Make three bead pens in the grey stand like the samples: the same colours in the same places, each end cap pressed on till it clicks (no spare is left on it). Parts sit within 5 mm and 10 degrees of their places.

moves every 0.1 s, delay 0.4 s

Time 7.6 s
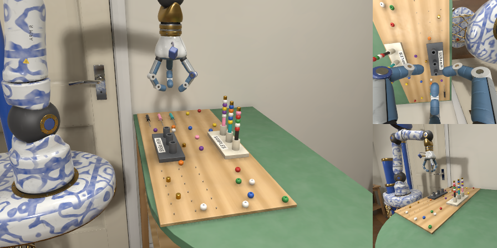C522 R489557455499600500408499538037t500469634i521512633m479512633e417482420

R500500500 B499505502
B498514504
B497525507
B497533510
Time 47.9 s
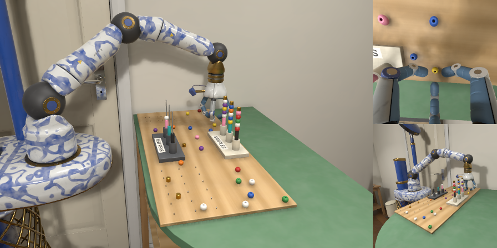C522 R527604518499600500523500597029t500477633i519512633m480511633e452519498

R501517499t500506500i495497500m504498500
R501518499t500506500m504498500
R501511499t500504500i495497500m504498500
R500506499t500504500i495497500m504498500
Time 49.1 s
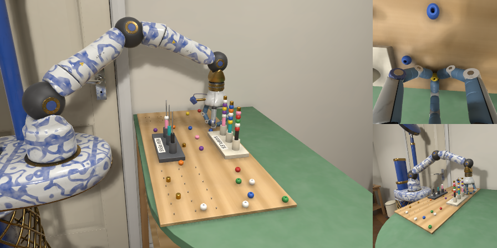C522 R528611518500600500523500597011t500487634i511507634m488507634e453521499

R470466467500502501500
R468466465500502501500
R468466463
R468466464499501501500
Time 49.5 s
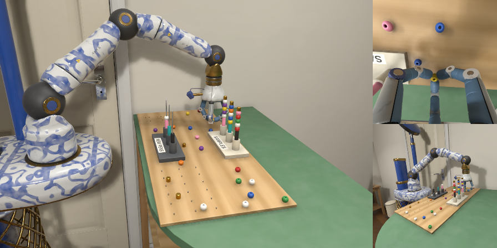C522 R522602511501600500524500597010t500486633i510506632m488507632e445510494

R468467464499502501500
R468468463
R467469462500502501500
R468471463
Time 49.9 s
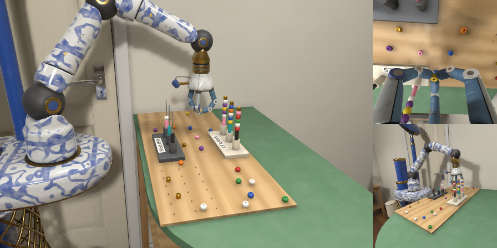C522 R509588497501600501526499597010t500486632i511506632m488507632e432495484

R469474466499502501500
R476482473
R483490481
R492496490
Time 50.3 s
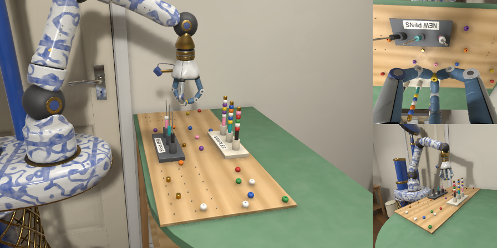C522 R498576483501600501528499596010t500486632i511506632m488507632e421487472

hold
hold
hold
R500507500
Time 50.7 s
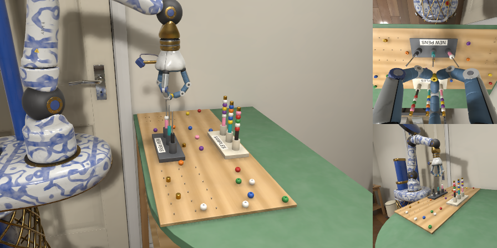C522 R487568471501600500529499596010t500486632i511506632m488507632e409482457

R500515501
R500516501
R500514500
R500516499
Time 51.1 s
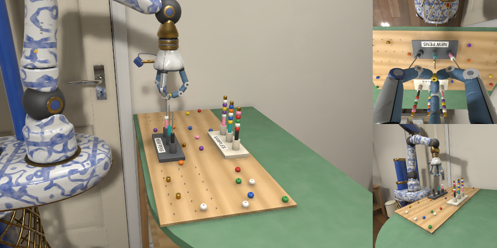C522 R487568471500600500529500596010t500486632i511506632m488507632e410482457

R500521500
R500528500
R499533500e512504518
R500530500
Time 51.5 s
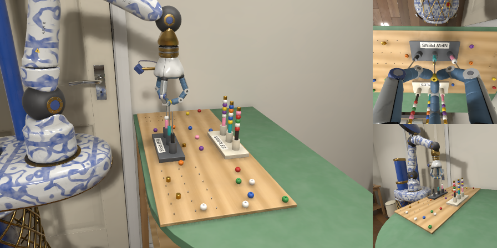C522 R487574471500600500529500596010t500486632i511506632m488507632e411483460

R500521501
R500511500
hold
hold
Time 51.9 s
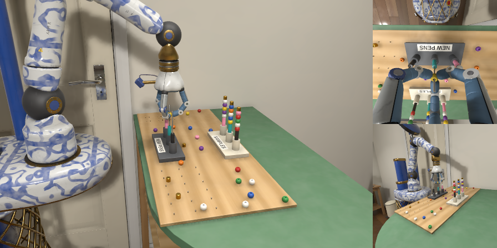C522 R487587471500600500529500596010t500486632i511506632m488507632e417485467

hold
hold
R500500500t500502498i497497498m502498498
Rt500501500i499499500m501499500
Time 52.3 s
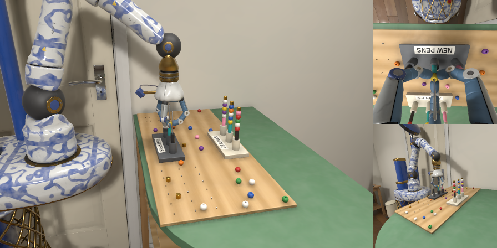C522 R487591471500600500529500596010t500486632i511506632m488507632e418485468

Rt500499500i501500500m499500500
R500500500t500499500i501501500m499501500
Rt500498500i502501500m498501500
R500499500t500497500i502501500m498502500
R500490500t500494500i506503500m495503500
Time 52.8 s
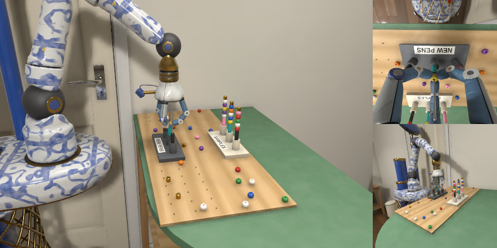C522 R487591471500600500529500596010t500486632i511506633m488507632e418485468

R500478500t500493500i507504500m494504500
R500462499
R502454497
R515462488
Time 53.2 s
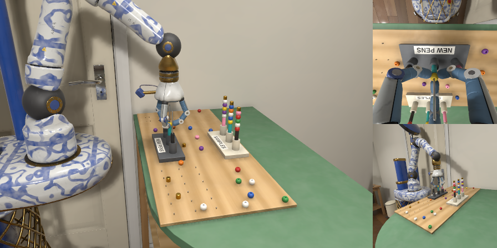C522 R487591471500600500529500596015t500484633i513507633m486508632e418485468

R529478478
R539497472
R543511468
R543520467
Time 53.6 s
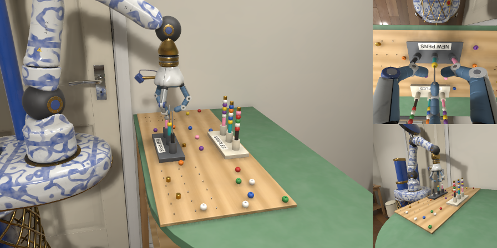C522 R487577471501600500529500596029t500477633i519511633m481511632e412483461

R543524468
R541527469e549527507
R540529469
R540531470
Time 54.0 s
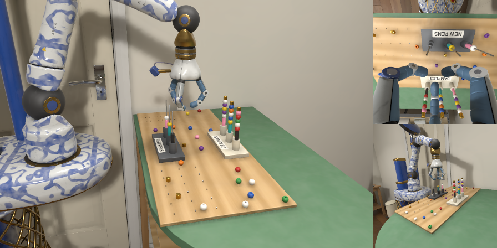C522 R504575458500600500529500596030t500477633i520511633m480512632e430489470

R539532471
R536535473
R531536476
R522531483
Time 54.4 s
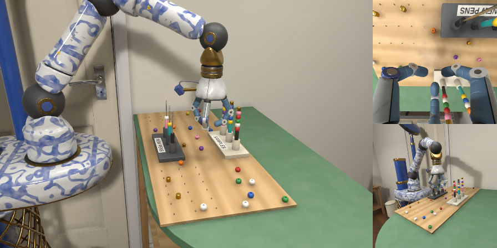C522 R521586446499600500529500596030t500477633i520511633m480512632e450502470

R512523491
R505512497
R502504499
R500501500
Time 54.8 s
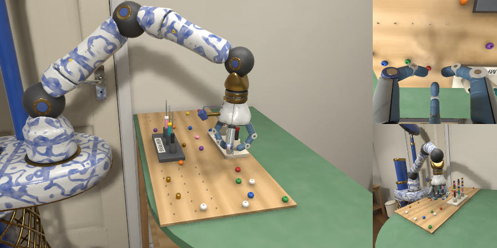C522 R534599436499600500529500596030t500477633i520511633m480512632e462512466

R499500500500500500500
R500501500t500504500i497499500m502499501
R500509500t500506500i495497500m504498501
R500516501m504497500e505508504
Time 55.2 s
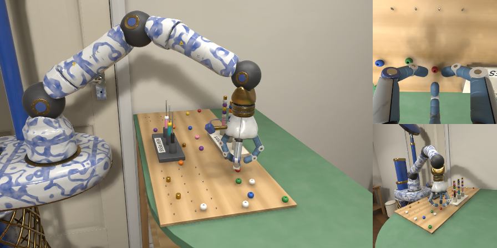C522 R537605434500600500529500596030t500477633i520511633m480512632e466517464

R500516500t500504500i495497500m505497500
R500511500t500504500i495497500m505497500
R500506500i495497500m505497500
R500502500t500504500i495497500m505497500
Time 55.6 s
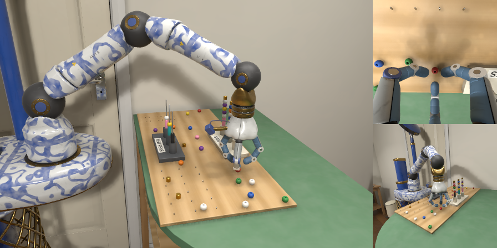C522 R537607434500600500529500596023t500481633i517510633m482511633e467518464

Rt500505500i495497500m505497500
R499500500t500501498i498499498m502499498
R499496500t500502497i495498496m505497496
R497489501i495497495m505497495
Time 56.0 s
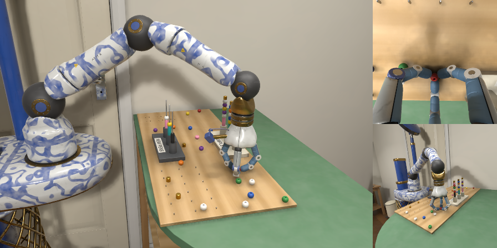C522 R537611434500600500529500596012t500485633i512506633m487507633e468519465

R488480505
R479473510i496498497m504498497
R471468514
R467465516
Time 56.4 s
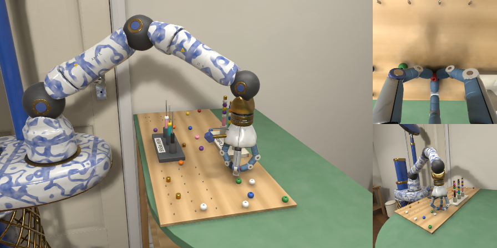C522 R537610434500600500529500596010t500486632i510506633m488506633e467518465

R464465517
R463465517e460470508
R463466517e458472506
R463467518
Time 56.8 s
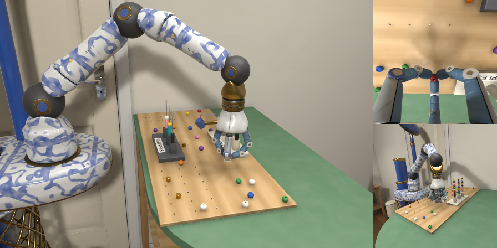C522 R528599438501600500529500596010t500486632i510505632m488506632e455505468

R462467518
R462468518
R462470518
R465473516
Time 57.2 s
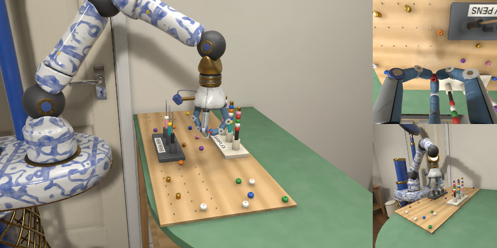C522 R512584445501600500529500596010t500486632i510505632m488506632e437493470

R473482513
R482491508
R491497504
hold
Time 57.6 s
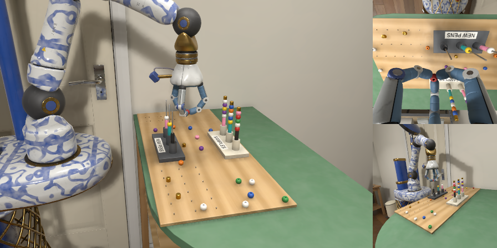C522 R498573452501600500529500596010t500486632i510505632m488506632e421486465

hold
hold
R500507502
R500514503
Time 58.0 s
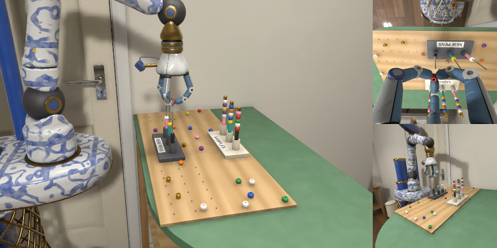C522 R490568456500600500529500596010t500486632i510505632m488506632e412483458

R500516502
R500514500
R499516500
R500521501
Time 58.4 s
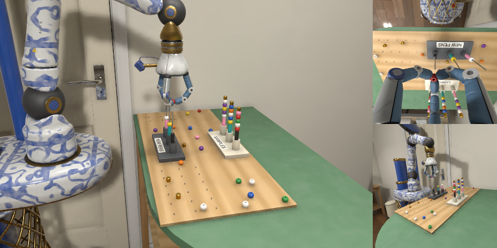C522 R490569456500600500529500596010t500486632i510505632m488506632e412483458

R500528500
R500533500i497497498
R500530500
R500522500
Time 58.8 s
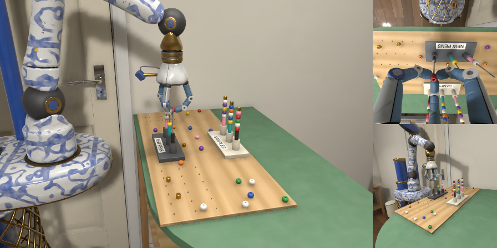C522 R490577457500600500529500596010t500486632i510505632m488506632e415484461

R500511500
hold
hold
hold
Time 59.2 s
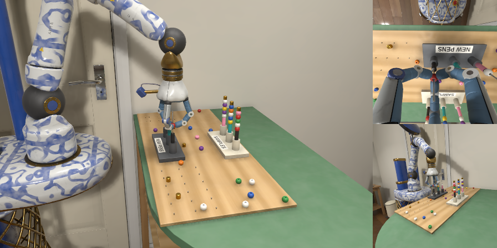C522 R490588457500600500529500596010t500486632i511505632m488506632e420485465

R500500500t500501499i498499499m502499499
R500501500t500501500i499500500m501500500
Rt500499500i501500500m499501500
Rt500498500i502501500m498501500
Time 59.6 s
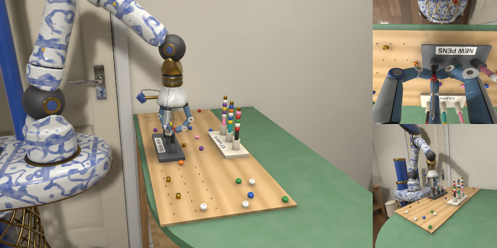C522 R490591457500600500529500596010t500486632i511505632m488506632e421486466

Rt500497499
R500498500t500497500i503502500m497501500
R500491500t500493500i508505500m494504500
R500481499t500495501i507505500m494504500
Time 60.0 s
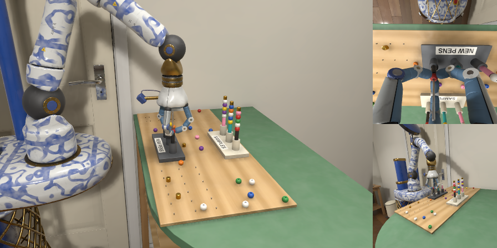C522 R490592457500600500529500596013t500484632i512505633m487507632e421486466

R500468499
R501459500t500499500
R506462503500495500500
R514473506500490500500e503502507
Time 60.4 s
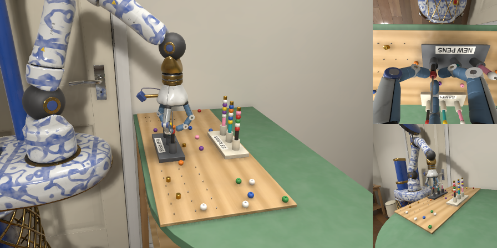C522 R490588457500600500529500596025t500478632i518509633m483510632e419485465

R523491510500485501500e518507520
R528507514500483501500e528511525
R529517513500482500500e531513523
R528520512500482499500
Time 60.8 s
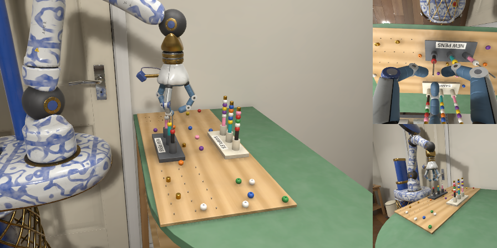C522 R491574457501600500525500597029t500477632i520511633m480511632e415483460

R525523511500482499500
R523526510500482500500
R519530508501482500500
R514533506501483499500
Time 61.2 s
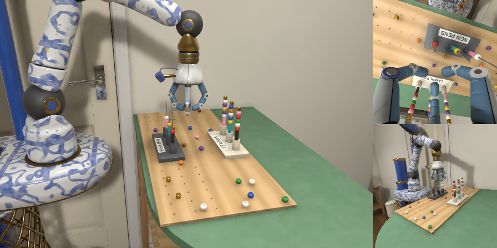C522 R504578463500600500497500600029t500477632i520511633m480511632e428489471

R507537503500489499500
R502538501500495499500
R500532500
R500522500e508508506
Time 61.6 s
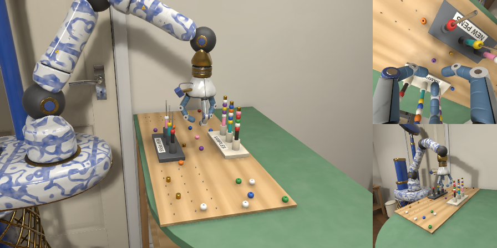C522 R512589466499600500475500597029t500477632i520511633m480511632e436494475

R499512500
hold
hold
hold
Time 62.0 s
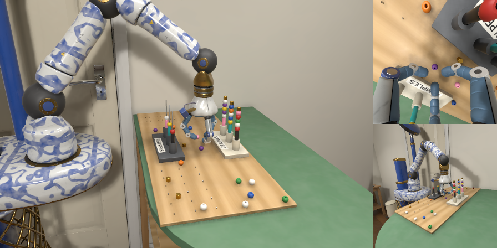C522 R513603467500600500468500595029t500477632i520511633m480511632e443498476

R501508500t500503500i497499500m502499500
R501516499t500506500i495498500m504498500
R501517499
R500511500t500504500i495497500m504498500
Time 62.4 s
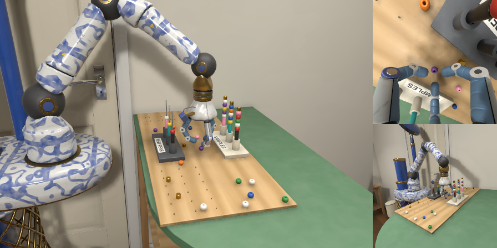C522 R513605467500600500468500595029t500477632i520511633m480511632e444500478

R499506500t500503500i495497500m504497500
Rt500503500m504497500
Rt500504500i496497500m504497500
R501499500t500504500i496497500m504498500
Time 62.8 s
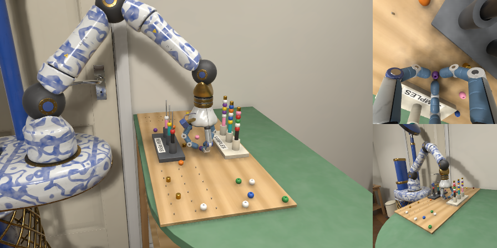C522 R513611467500600500468500595019t500483632i515509633m484510632e447502478

R501493500t500499500i499500500m501500500
R500484500t500501498i497498497m503499497
R499470500t500502497i495497495m505497496
R498459501500501500500m504498497
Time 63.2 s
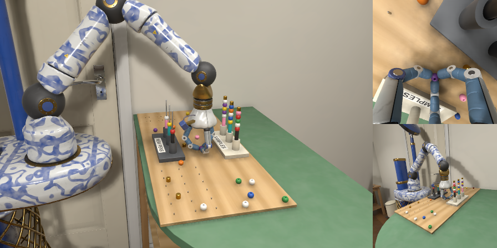C522 R513611467500600500468500595011t500486633i512507633m488507633e447502478

R491456506500507500500t500503499i496498498m504498498
R482457511500514500500e469482499
R475460516500518500500
R471463518500520501500
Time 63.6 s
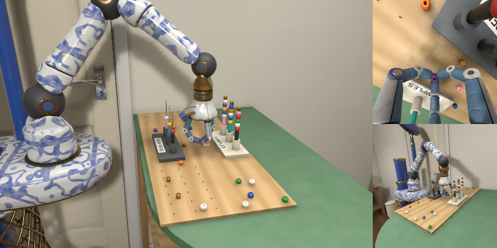C522 R513602467500600500468500595010t500486632i511506632m488506632e444499477

R468466519500520501500
R467468521500520501500
R466471522500520501500
R466475521500519501500
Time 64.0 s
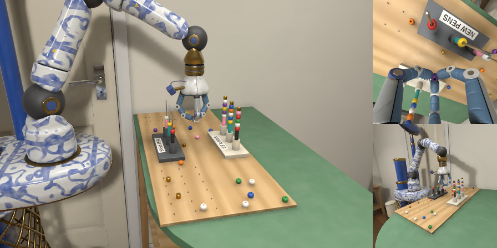C522 R505585472501600500487500599010t500487632i511506632m488506632e431491475

R471483518500515501500
R479490513500511501500
R489496508500506501500
hold
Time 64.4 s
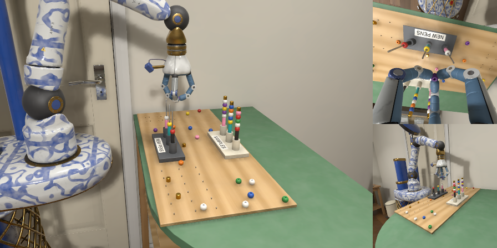C522 R491572481501600500516500599010t500487632i511507632m488506632e416485468

hold
hold
R500507500
R500514500
